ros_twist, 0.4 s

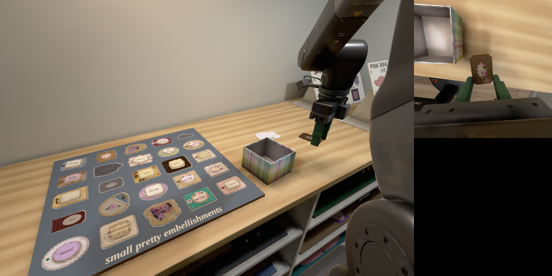R 373 -315 111, 0 0 -100, 23 -97 0, 42. Base. Camera 84 215 403, 77 -41 -49, -48 -88 -1

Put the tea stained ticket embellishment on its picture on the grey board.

twist: {linear: {x: 0.111, y: 0.267, z: 0.006}, angular: {x: -0.01, y: -0.01, z: 0.65}}
gripper: {position: 0.040}
cmd_vel: {linear: {x: 0.000, y: 0.000}, angular: {z: 0.000}}
